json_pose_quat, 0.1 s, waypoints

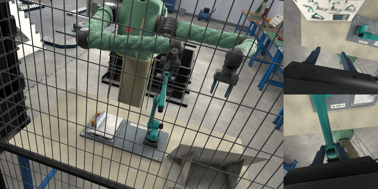R 545 343 371, -24 -3 -97, 14 -99 0, 38. L 636 639 403, 1 -1 -100, 0 -100 1, 66. Base. Camera 1680 408 929, -83 -14 -54, -27 95 17
{"right": {"position": [0.545, 0.343, 0.371], "rotation": [0.009, 0.990, 0.068, -0.123], "gripper": 0.038}, "left": {"position": [0.636, 0.639, 0.403], "rotation": [0.003, 1.000, 0.001, 0.003], "gripper": 0.066}, "base": [0.000, 0.000, 0.000]}

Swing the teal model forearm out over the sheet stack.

{"right": {"position": [0.577, 0.262, 0.374], "rotation": [0.034, 0.949, 0.289, -0.118], "gripper": 0.028}, "left": {"position": [0.635, 0.639, 0.403], "rotation": [0.001, 1.000, 0.004, 0.003]}}
